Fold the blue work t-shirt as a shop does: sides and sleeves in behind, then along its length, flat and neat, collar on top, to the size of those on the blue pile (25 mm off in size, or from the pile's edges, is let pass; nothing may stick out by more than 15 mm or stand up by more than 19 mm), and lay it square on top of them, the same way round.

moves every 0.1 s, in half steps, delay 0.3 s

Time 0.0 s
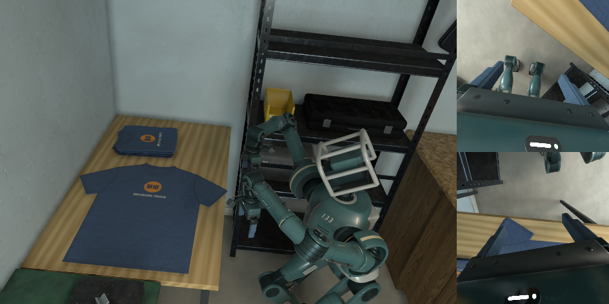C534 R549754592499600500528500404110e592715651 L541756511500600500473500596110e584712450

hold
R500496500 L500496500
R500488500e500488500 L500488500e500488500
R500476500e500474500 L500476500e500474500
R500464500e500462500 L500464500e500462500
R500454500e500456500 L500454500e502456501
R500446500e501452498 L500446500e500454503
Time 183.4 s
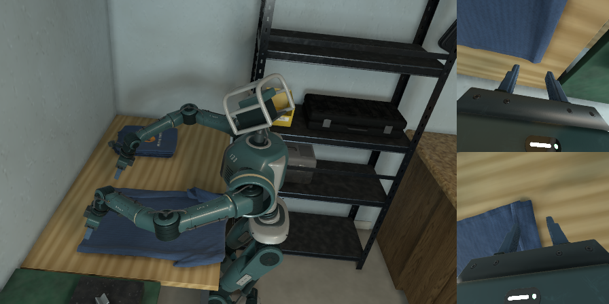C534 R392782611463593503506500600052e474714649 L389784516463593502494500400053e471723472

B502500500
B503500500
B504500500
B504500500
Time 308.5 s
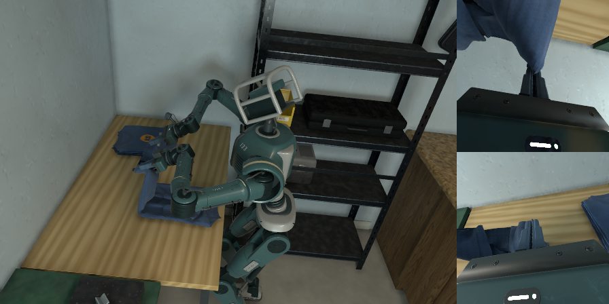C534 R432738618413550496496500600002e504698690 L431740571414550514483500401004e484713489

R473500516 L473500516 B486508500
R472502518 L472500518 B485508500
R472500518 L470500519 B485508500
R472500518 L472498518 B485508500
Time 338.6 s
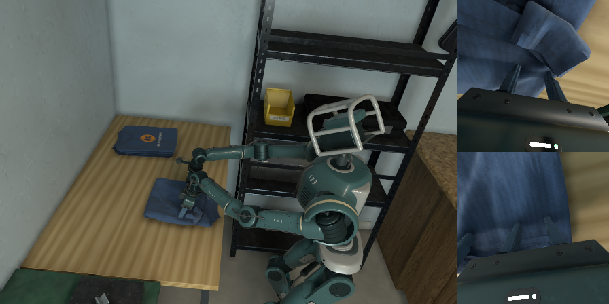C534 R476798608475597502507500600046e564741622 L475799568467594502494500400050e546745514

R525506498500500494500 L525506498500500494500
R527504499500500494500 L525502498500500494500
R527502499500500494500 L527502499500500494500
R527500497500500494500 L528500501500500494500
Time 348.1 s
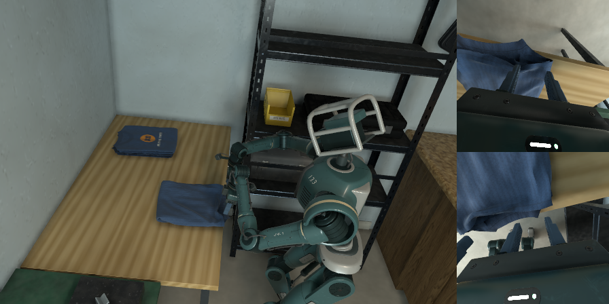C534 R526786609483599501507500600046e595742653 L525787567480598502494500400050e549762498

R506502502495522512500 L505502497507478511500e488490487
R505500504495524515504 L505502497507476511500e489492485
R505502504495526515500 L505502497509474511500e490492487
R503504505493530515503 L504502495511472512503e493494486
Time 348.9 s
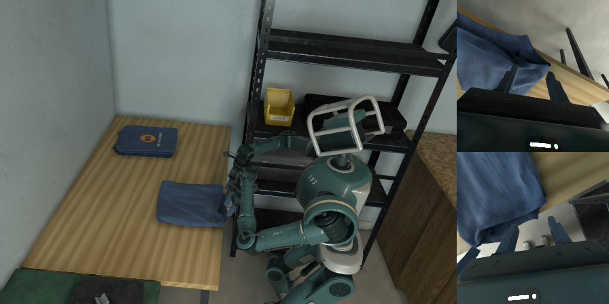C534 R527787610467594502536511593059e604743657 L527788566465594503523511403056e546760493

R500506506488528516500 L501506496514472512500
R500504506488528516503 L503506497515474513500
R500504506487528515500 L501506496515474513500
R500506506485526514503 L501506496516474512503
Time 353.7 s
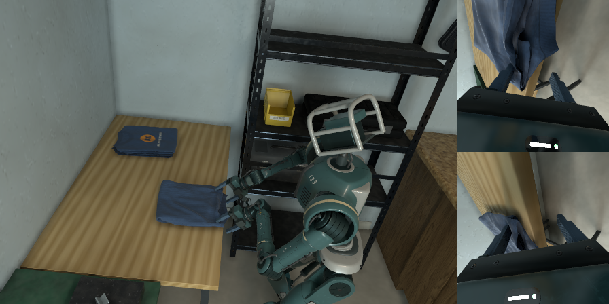C534 R519810618424565505564576496091e626761651 L523810562424564505564577496071e567781485

hold
hold
hold
hold
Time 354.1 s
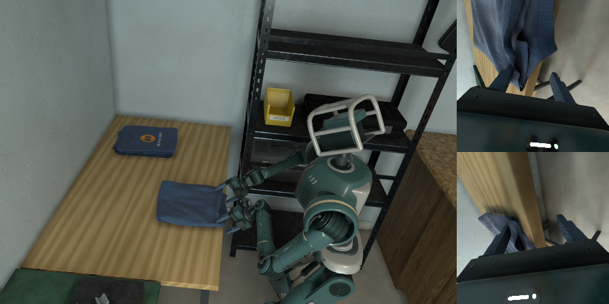C534 R519811618424564505564576496091e626761651 L523810562423564505564577496071e567781485

hold
R502502501
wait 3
R502502501
R504502501 L503502500
R508502499
R510502498 L506502500
R513502498 L506502500
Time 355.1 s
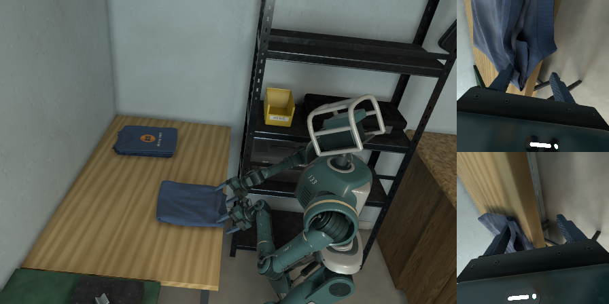C534 R520811618424564505564577496091e627761651 L523810562423564505564577496071e567781484

R514502499 L508502499
R516500500500500500500 L508502499
R518500500 L508502499
R518502500 L507502501
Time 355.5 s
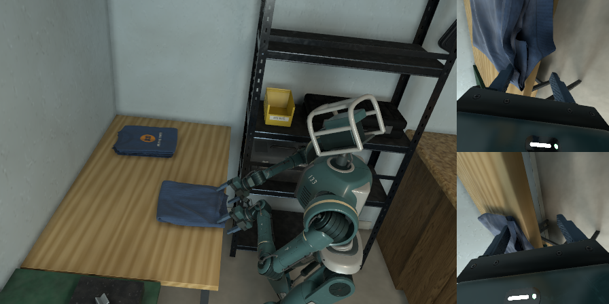C534 R522811618424564505564576496091e629760652 L524810562423564505564577496071e567781484

R517502499 L508502499
R515502497 L508500499
R515500497 L508502499
R514500499 L506502500
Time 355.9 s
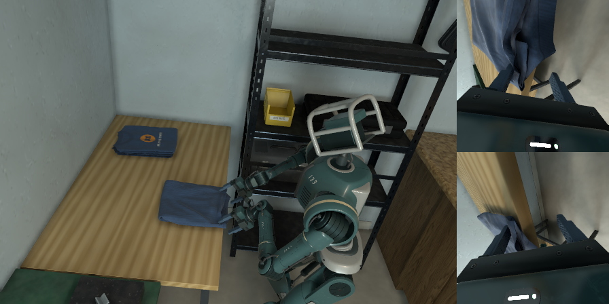C534 R526811617423564505564577496091e631759652 L526810562423564505564577496071e568781484

R513502500 L506502500
R508502499
R506500500 L503502500e494498500
hold
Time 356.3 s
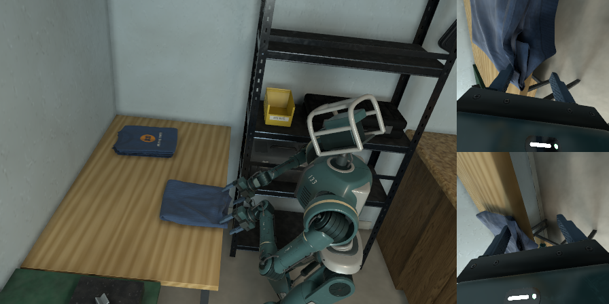C534 R529811617424564505564577496091e633758653 L527811562423564505564577496071e569782484

hold
L500500500
hold
R500502500
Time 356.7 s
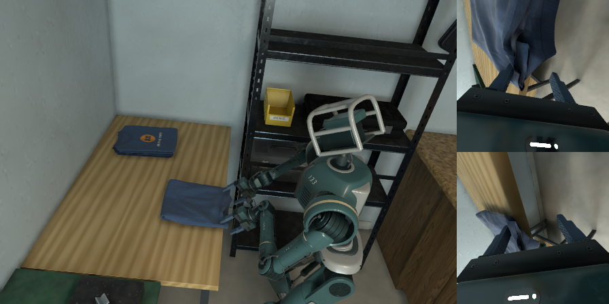C534 R530811617424564505564577496091e634758653 L528810562423564505564577496071e568781484

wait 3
R503500500 L503502500
R506500500
R506500500 L504502501
R504500501500500500492 L504502501500500500494
R499496502 L502498501
R496492502500500500487 L497494500500500500489
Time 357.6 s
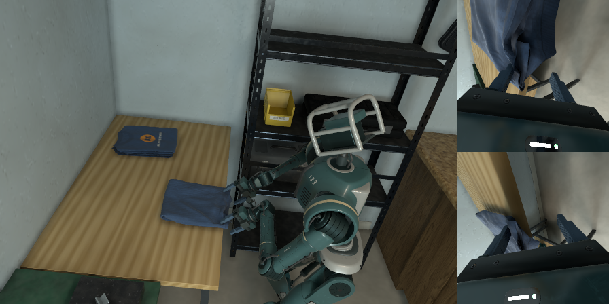C534 R530811617424564505564577496091e634758653 L528810562423564505564577496071e568782484

R493492502 L494494500
R492492501498500499492 L494494500500500497494
R492490501 L493492499
R493492502501500498493 L494494500498500499494
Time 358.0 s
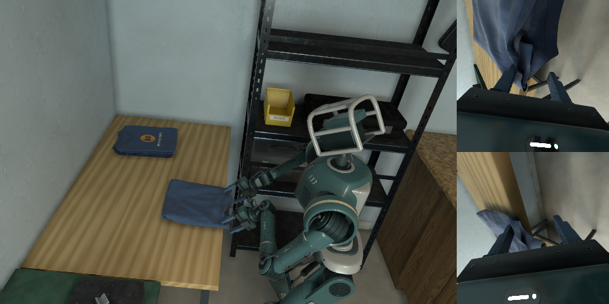C534 R530810617423564505564577496076e634757654 L528809562423564505564577496059e568781484

R493492502 L494494500500500500500
R493492499500500500492 L494494500500500500494
R493492499 L494494500
R494494500500500500492 L496496502500500500494
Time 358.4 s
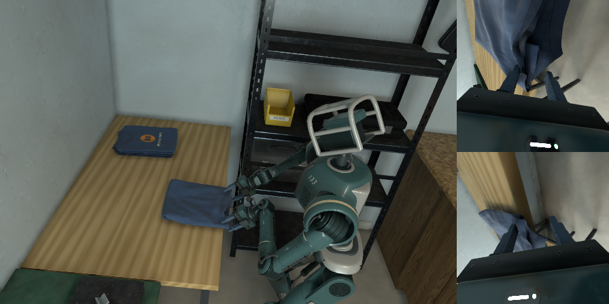C534 R529808617424564505564576496061e633757654 L527808562423564505564577496048e567781485

R494494500 L496496502
R494494500500500500492 L494496500500500500492
R494492500 L494494500
R494494500500500500493 L497496500501500498495
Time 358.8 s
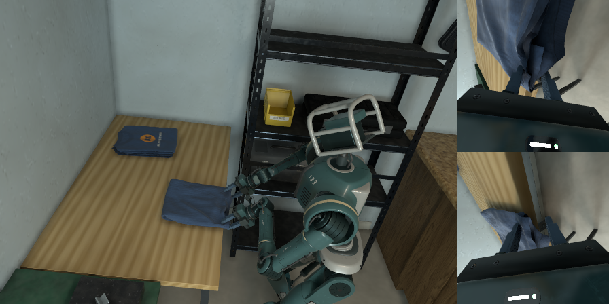C534 R527806617424564505564577496045e632757654 L526807562423564505564577496036e566781485

R494494500 L497496500
R494494500500500500490 L494496500500500500493
R494492500500500500490 L494494500
R494494500500500500492 L496496499498500499494
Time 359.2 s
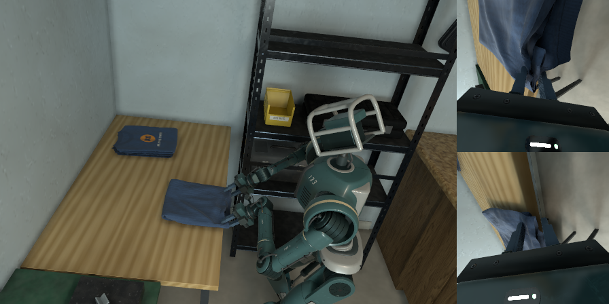C534 R526805617423564505564577496030e631756654 L525806562423564505564577496023e566780485

R494496500 L497496500
R494496500 L497500500
hold
hold
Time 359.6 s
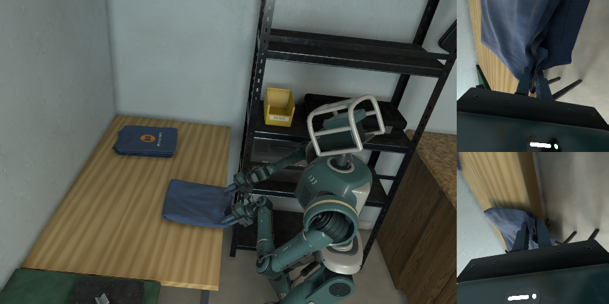C534 R525803617423564505564577496014e630756655 L524804562423564505564577496012e565780485

L500502500
R500500500500500500494 L500502500500500500496
hold
L500502500500500500496
hold
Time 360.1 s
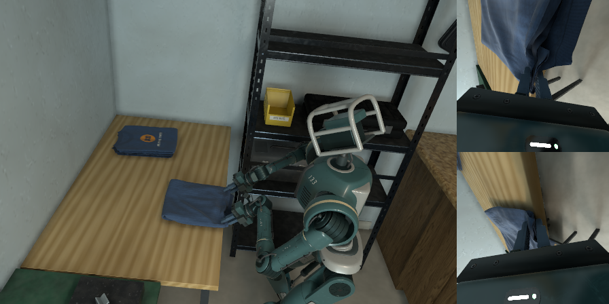C534 R524803617423564505564577496009e630756655 L524804562423564505564577496012e565780485

L500504500500500500495
L500504500500500497495
L501504498500500497500
L503506500
hold
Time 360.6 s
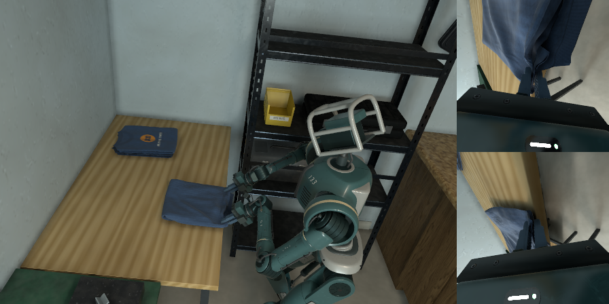C534 R524803617423564505564577496008e630756655 L523804562423563505563577496007e565780485

hold
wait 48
R499496502 L501500498
R497488500 L500492500
R494476500 L494480500
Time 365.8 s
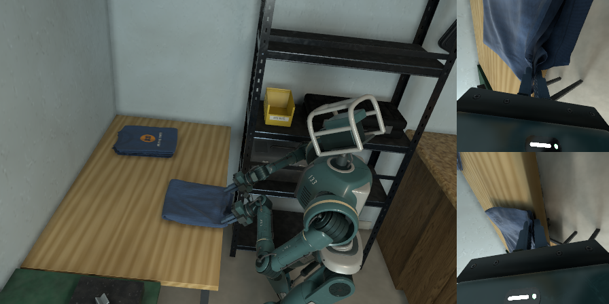C534 R524803617423564505564577496008e630756655 L523803562423564505563577496007e565780485

R489466501 L490468502
R482460503 L482460503
R472456502 L473456503
R466456503 L466454503
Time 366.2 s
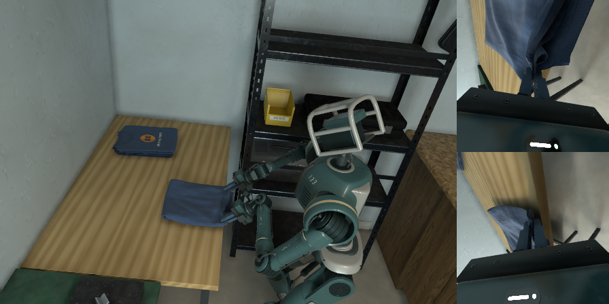C534 R523798618424564505564577496007e629755656 L522800562424564505564576496007e564779486

R462456502 L463454503500502500500
R461454503 L462452502500504500500
R461454503 L461452503502506501500
R461454503 L461454503502506501500
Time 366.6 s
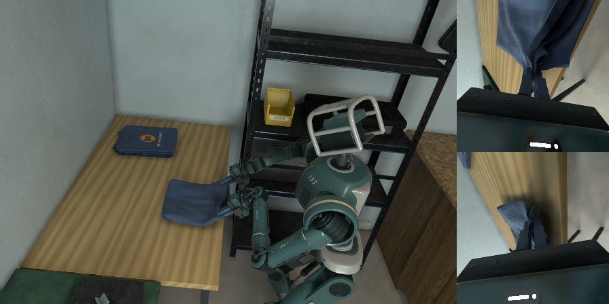C534 R517789618424564505564577496007e623754656 L516790563424565505564576495007e559775488

R461454503 L461456503
R459456505 L461456503499504502500
R461456503 L461454503499504502500e472470502
R461456503 L459454502502504501500
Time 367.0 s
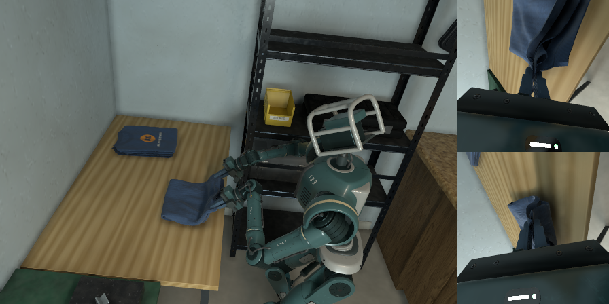C534 R509779619424564505564577496007e615753655 L508781563424564508564576493007e554771488

R461456503 L459456502502504501500
R458458503 L461456503
R458456503500500503500 L461456503499504502500
R458456503 L461454503500504503500
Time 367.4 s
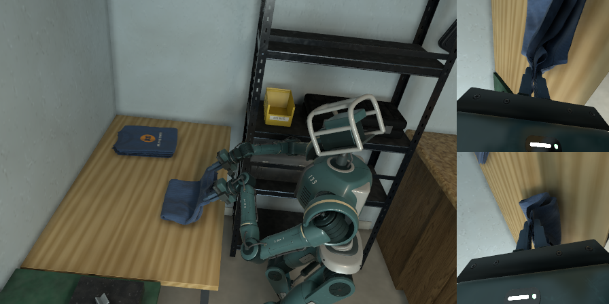C534 R500770619424564505564577496007e606752653 L499771564424564511563577492007e549765489

R459454505 L459454502
R461456503500502503500 L461454503502504501500
R461456503 L461456503502504501500
R461456503 L461456503500504503500
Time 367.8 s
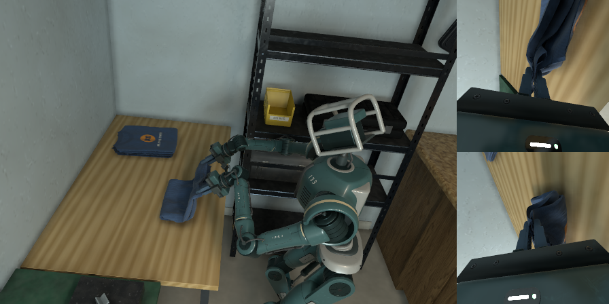C534 R491761620423564505564577496007e597750650 L491762564423563512562578490007e544759491

R461454503 L461454503500506503500
R461454503500500503500 L461454503500506503500
R461454503 L461454503500506503500
R461454503 L462454504502506501500
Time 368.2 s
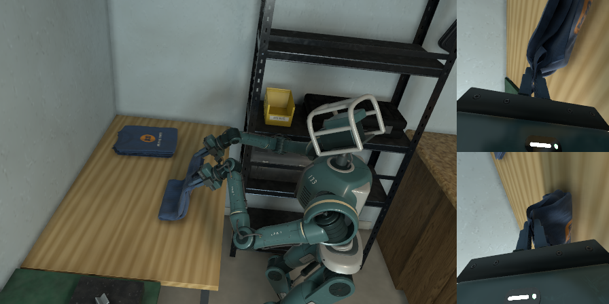C534 R483751620422563505563578496007e589746647 L482752565423562515561578488007e541752492

R461456503500500503500 L462454502502506501500
R459454505 L462454502
R461454503 L461454503
R461454503 L461454503
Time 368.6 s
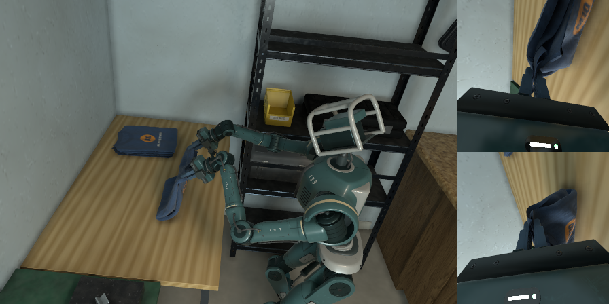C534 R474741621421562505561579496007e581741643 L473742565424562519560579486007e537745493

R459458505 L461456503
R461456503 L461454503
R463452503 L466454503
R472448502 L475450502
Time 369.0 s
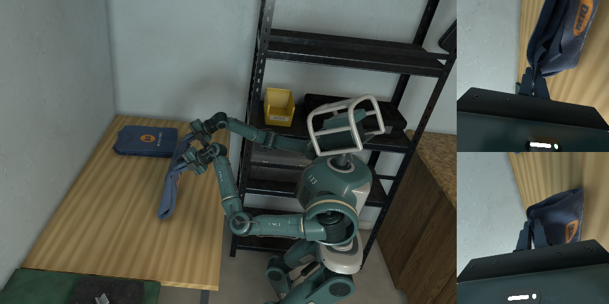C534 R465731622421562505561579496007e573735639 L464732566424562519560579486007e535737497

R483450501 L483450501
R489454501 L490452502
R494460500 L494458500
R497468500 L496468499
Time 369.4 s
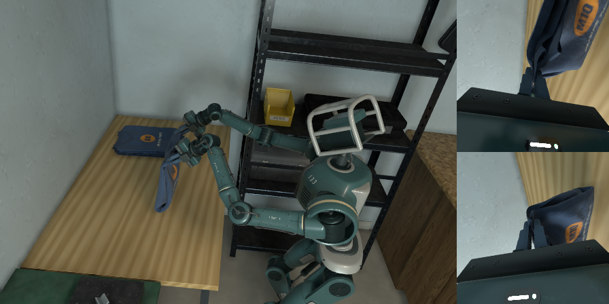C534 R460722622421561505561579496007e567727634 L459723566423562518560579486007e534727500

R499478502 L498480499
R500488500 L500488500
R500496500 L500496500
hold
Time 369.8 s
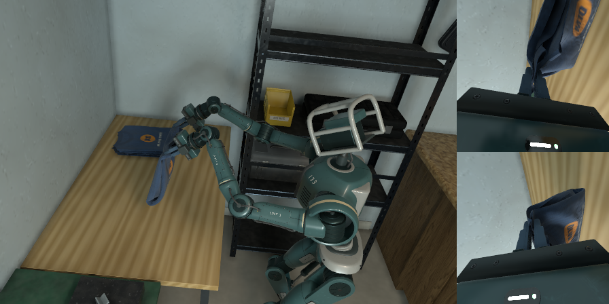C534 R459715622421561505561579496007e565722632 L458716566423561519560579486007e533722502

hold
hold
hold
hold
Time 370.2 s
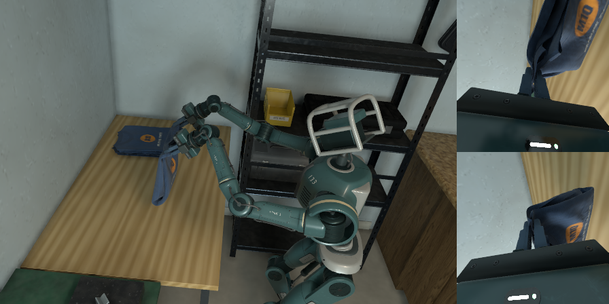C534 R459715622421561505561579496007e565722632 L458716566423561519560579486007e533722502

hold
hold
hold
hold
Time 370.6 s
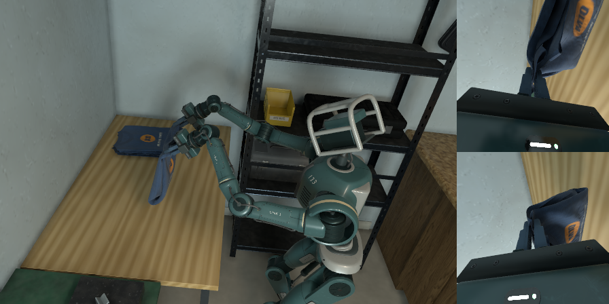C534 R459715622421561505561579496007e565722632 L458716566423561519560579486007e533722502

hold
hold
hold
B501499501
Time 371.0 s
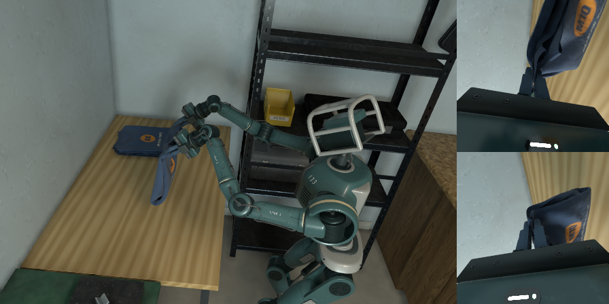C534 R459715622421561505561579496007e565722632 L458716566423561519560579486007e533722502

B507495504
B516488509
B527480515
B535473520
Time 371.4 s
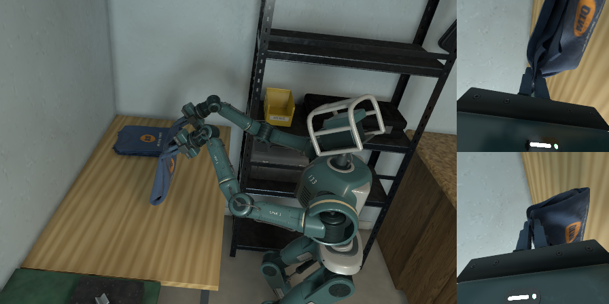C534 R457714622421561505561579496007e564722633 L457715566423561518560579486007e533722502

B540469523
B542468524
B542469524
B539471522
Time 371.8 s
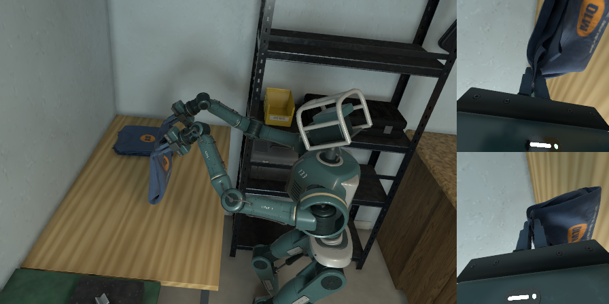C534 R442715625421561501561579499007e547722641 L444716570422561514560579489007e523722510

B533475519
B524481514
B514489508
B506496503
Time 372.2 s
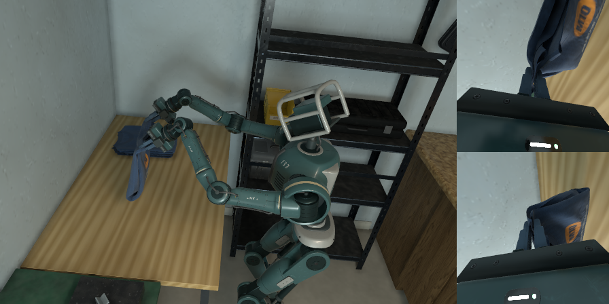C534 R422715628421562496561579503007e526722651 L428716573422562509561579493007e511722518

B507496500
B514490500
B524481500
B533475500
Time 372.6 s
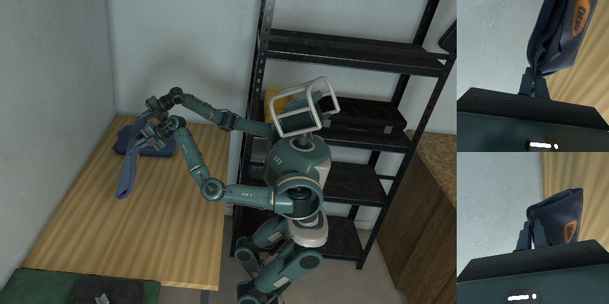C534 R417714629421561495561579504007e520722654 L424716574421561508561579494007e507722520

B540470500
B544467500
B546465501
B547465501
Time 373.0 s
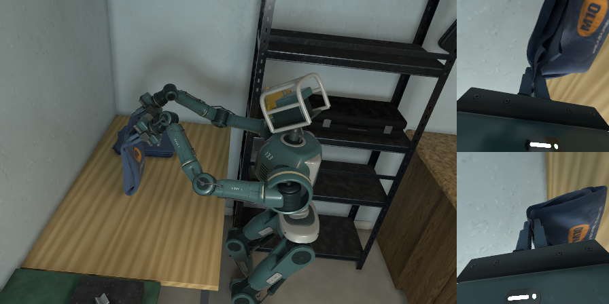C534 R405715639421561495561579504007e508722664 L412716584421561508561579494007e495722531

B547466500
B543468500
B538471500
B531476500
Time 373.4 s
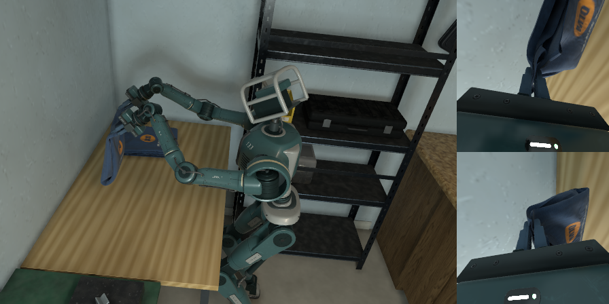C534 R384715657421561494561579504007e490722680 L390716602422562508561579494007e476722546

B523483500
B514490500
hold
hold
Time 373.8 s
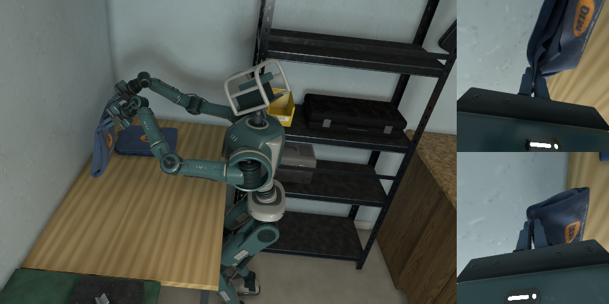C534 R373715667421561494561579504007e476722691 L379716612422562508561579494007e463722558

B500500500
hold
hold
hold
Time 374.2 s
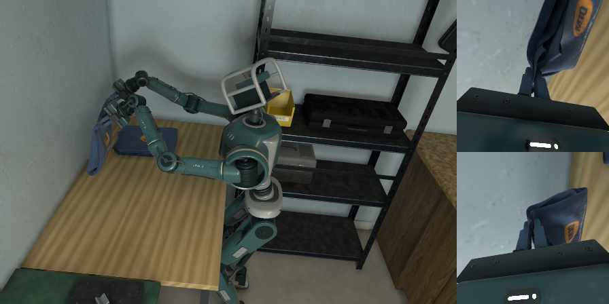C534 R372715667421561494561579504007e475722692 L379716612421561508561579494007e462722559

hold
hold
hold
L500500500
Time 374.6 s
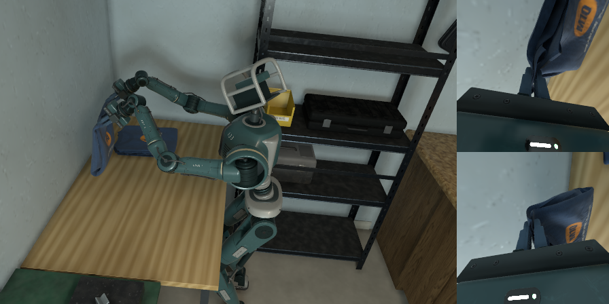C534 R372715667421561494561579504007e475722692 L378716612421561508561579494007e462722559

hold
hold
hold
hold
